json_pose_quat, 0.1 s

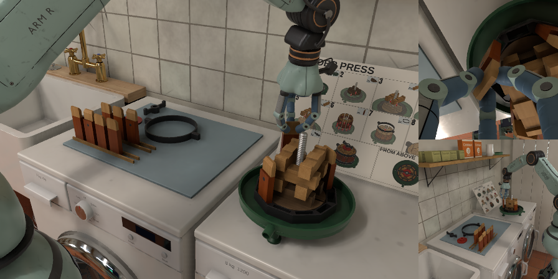R 542 -261 187, 9 6 -99, -81 -58 -11, 14, tips 0 -14 149, 14 7 148, -14 7 148. Base. Camera -161 -502 523, 74 49 -46, 55 -83 1
{"arm": {"position": [0.542, -0.261, 0.187], "rotation": [0.049, -0.889, 0.454, -0.027], "gripper": 0.014, "thumb": [0.000, -0.014, 0.149], "index": [0.014, 0.007, 0.148], "middle": [-0.014, 0.007, 0.148]}, "base": [0.000, 0.000, 0.000]}

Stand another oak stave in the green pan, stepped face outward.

{"arm": {"position": [0.540, -0.262, 0.185], "rotation": [0.049, -0.890, 0.453, -0.026], "gripper": 0.000, "thumb": [0.000, -0.007, 0.147], "index": [0.012, 0.002, 0.146], "middle": [-0.011, 0.001, 0.145]}}
